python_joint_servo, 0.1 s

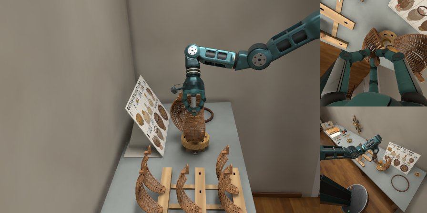R joints -27 50 50 39 -103 89, 529 303 250, 2 -3 -100, 59 -81 3, 15, tips 0 -18 152, 12 7 152, -12 7 152. Torso joints 831. Base. Camera -180 1244 855, 62 -65 -44, -74 -67 -7
arm.servo_j([-0.477, 0.873, 0.869, 0.680, -1.803, 1.559])
arm.gripper.move(0.015)
arm.move_thumb(0.000, -0.018, 0.152)
arm.move_index(0.012, 0.007, 0.152)
arm.move_middle(-0.012, 0.007, 0.152)
torso.move(0.831)
base.move(0.000, 0.000, 0.000)

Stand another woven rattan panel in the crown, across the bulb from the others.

arm.servo_j([-0.475, 0.872, 0.852, 0.677, -1.790, 1.546])
arm.gripper.move(0.000)
arm.move_thumb(0.000, -0.005, 0.146)
arm.move_index(-0.006, -0.003, 0.141)
arm.move_middle(0.006, -0.003, 0.141)
